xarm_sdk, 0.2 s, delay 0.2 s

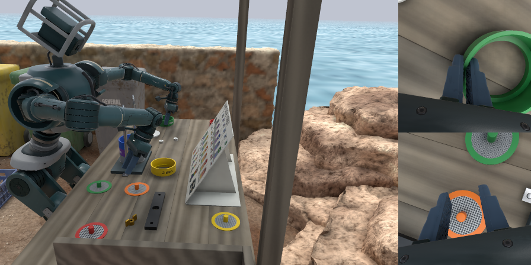R 342 -214 87, -43 -25 -87, -51 86 0, 35. L 378 460 30, -25 -7 -96, -27 96 0, 6. Base. Camera 645 -1167 613, -4 93 -37, 100 5 2
right.set_servo_cartesian([342.2, -214.4, 87.5, 179.8, -29.6, -149.0])
right.set_gripper_position(270)
left.set_servo_cartesian([378.2, 459.7, 29.9, 180.0, -15.3, -164.2])
left.set_gripper_position(45)
base.move(0.0, 0.0, 0.0)

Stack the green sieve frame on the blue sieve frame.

right.set_servo_cartesian([326.5, -214.3, 85.5, 179.8, -29.6, -150.5])
left.set_servo_cartesian([378.8, 458.8, 45.9, 180.0, -15.3, -164.2])
left.set_gripper_position(0)
base.move(-0.1, 0.0, 0.0)
